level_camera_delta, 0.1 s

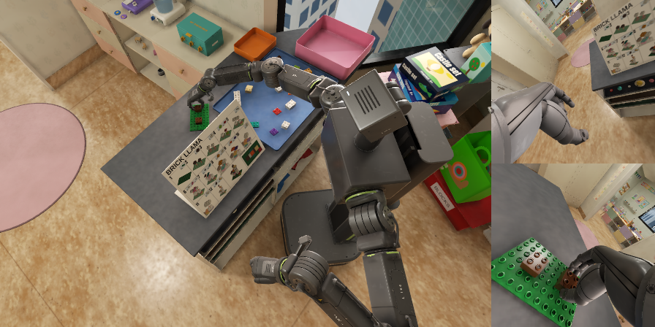R -305 1117 878, 0 100 -2, -100 0 -7, 26, tips 13 17 104, 19 56 106, 6 56 105, -8 35 47, -18 35 42. L 7 828 89, 0 100 0, 99 0 -17, 30, tips 13 -10 104, 12 -69 105, 5 -37 63, -8 -34 55, -17 -32 50. Base. Camera 1157, -5 89 45, 100 6 0

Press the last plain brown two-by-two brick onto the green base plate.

R500511501501501500485t502521494i499490497m499489496r500500500l500500501 L501500500500500500501t499500501i500500500m500500500r500500499l500500500 B500500500
